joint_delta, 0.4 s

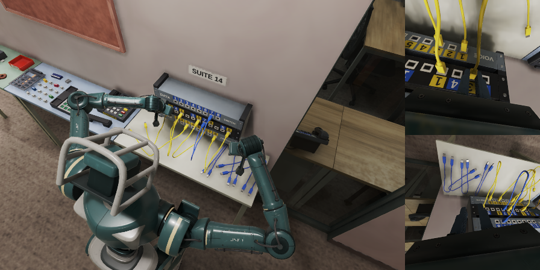R joints 139 71 -104 114 108 -89 22, 412 -291 1110, 40 17 -90, -39 92 0, 26. L joints 111 38 -105 103 71 -69 70, 568 151 980, 60 0 -80, 0 100 0, 14. Torso joints 309. Base. Camera -128 -345 1929, 54 23 -81, 44 -90 4

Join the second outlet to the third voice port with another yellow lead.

R501500501500501499500500 L503508502515490497509515 B501500500
